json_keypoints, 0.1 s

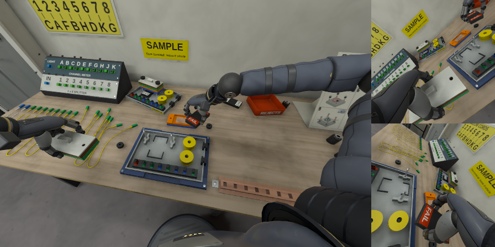R 500 -164 925, 0 1 -100, 82 57 1, 55, tips 15 11 124, 24 82 125, 6 82 126, -10 42 56, -22 41 51. L 450 280 974, 0 0 -100, -87 50 0, 65, tips 16 -6 125, 24 -86 126, 6 -86 126, -10 -43 56, -22 -42 51. Base. Head -15 48. Camera 127 -20 1331, 65 -17 -74, -26 -97 0
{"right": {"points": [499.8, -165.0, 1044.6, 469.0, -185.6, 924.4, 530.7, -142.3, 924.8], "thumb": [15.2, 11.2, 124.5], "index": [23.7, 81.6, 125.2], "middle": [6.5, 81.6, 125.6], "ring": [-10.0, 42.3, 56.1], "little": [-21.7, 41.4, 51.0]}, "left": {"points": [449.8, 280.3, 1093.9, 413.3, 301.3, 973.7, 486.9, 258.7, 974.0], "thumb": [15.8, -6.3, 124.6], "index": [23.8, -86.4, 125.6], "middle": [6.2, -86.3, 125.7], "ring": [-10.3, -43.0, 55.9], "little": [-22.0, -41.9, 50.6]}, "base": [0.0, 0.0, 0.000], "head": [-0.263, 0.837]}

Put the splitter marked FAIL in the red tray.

{"right": {"points": [511.8, -216.9, 1044.5, 484.8, -231.2, 924.5, 538.5, -202.6, 924.4], "thumb": [16.1, 29.0, 122.5], "index": [22.9, 73.5, 124.4], "middle": [6.3, 72.4, 123.5], "ring": [-10.5, 41.7, 56.6], "little": [-21.3, 41.4, 51.0]}, "left": {"points": [449.8, 280.3, 1094.2, 419.7, 297.7, 974.1, 480.4, 262.6, 974.3], "thumb": [16.7, -24.2, 123.6], "index": [23.5, -77.9, 125.5], "middle": [6.4, -76.8, 124.3], "ring": [-10.7, -42.5, 55.6], "little": [-21.6, -41.9, 50.5]}, "base": [0.1, 0.0, 0.000]}
